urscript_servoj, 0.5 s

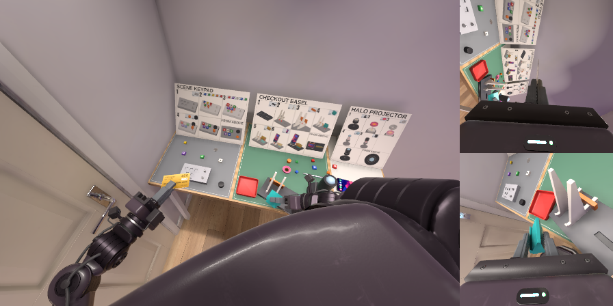R joints -57 39 16 104 -29 12 -112, 273 -333 124, 61 45 -66, -7 -80 -60, 29. L joints -22 16 -4 118 -50 2 -69, 406 13 343, 50 -86 -9, 17 0 98, 0. Torso joints 942. Base. Head -28 54. Camera 116 -35 843, 52 -27 -81, -46 -89 0
servoj([-1.0014, 0.6833, 0.2785, 1.8122, -0.5104, 0.2065, -1.9567]) # right
rq_move(189) # right
servoj([-0.3797, 0.2711, -0.0623, 2.0644, -0.8768, 0.0334, -1.2091]) # left
rq_move(255) # left
set_torso([0.942])
set_base([0.000, 0.000, 0.0000])
set_head([-0.4829, 0.9479])

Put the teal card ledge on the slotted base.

servoj([-0.9894, 0.7685, 0.1627, 1.4803, -0.2753, 0.6319, -2.5877]) # right
rq_move(253) # right
servoj([-0.3798, 0.2708, -0.0625, 2.0647, -0.8765, 0.0325, -1.2090]) # left
rq_move(254) # left
set_base([0.000, 0.000, 0.0004])
